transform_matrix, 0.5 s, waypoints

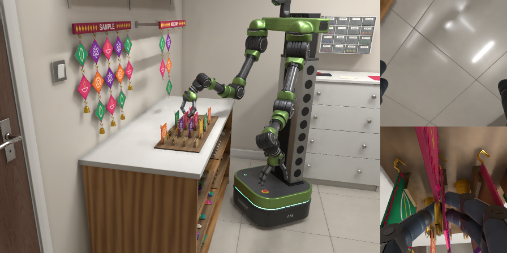R 701 49 847, 29 41 -87, -82 58 0, 0, tips 0 -9 146, 12 8 147, -12 8 147. L 442 594 633, 0 0 -100, -100 0 0, 126, tips 0 75 145, 12 -74 147, -12 -74 147. Base. Camera 1390 1824 1423, -35 -88 -32, -93 37 1
right matrix: -0.501 -0.816 0.289 0.701 -0.706 0.578 0.409 0.049 -0.501 0.001 -0.866 0.847; gripper: 0.000; thumb: 0.000 -0.009 0.146; index: 0.012 0.008 0.147; middle: -0.012 0.008 0.147
left matrix: 0.000 -1.000 -0.002 0.442 -1.000 0.000 -0.002 0.594 0.002 0.002 -1.000 0.633; gripper: 0.126; thumb: 0.000 0.075 0.145; index: 0.012 -0.074 0.147; middle: -0.012 -0.074 0.147
base: 0.000 0.000 0.000

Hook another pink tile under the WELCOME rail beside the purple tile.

right matrix: -0.501 -0.816 0.289 0.701 -0.706 0.578 0.408 0.049 -0.500 0.000 -0.866 0.944; thumb: 0.000 0.006 0.138; index: 0.012 0.000 0.142; middle: -0.012 -0.003 0.142
left matrix: 0.000 -1.000 -0.002 0.442 -1.000 0.000 -0.003 0.594 0.003 0.002 -1.000 0.633
